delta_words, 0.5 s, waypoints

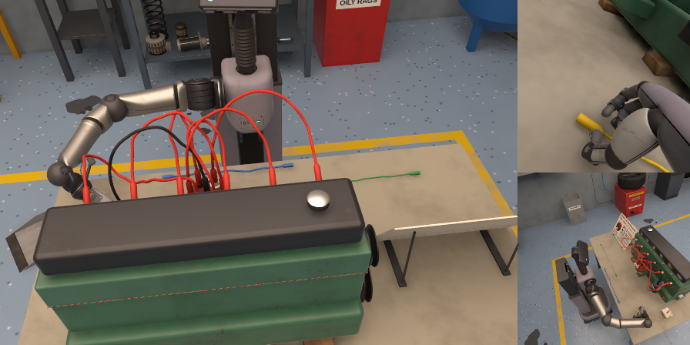R -472 1089 901, 25 93 29, 76 0 -65, 12, tips 14 22 90, 14 57 92, 5 36 62, -8 33 55. Base. Camera 1102, -3 72 69, 100 4 0

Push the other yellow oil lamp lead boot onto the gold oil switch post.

R right 3 down 17 away 4 tipaway 0 open 1t500499501i500501500m500500500r500500499 B500500500
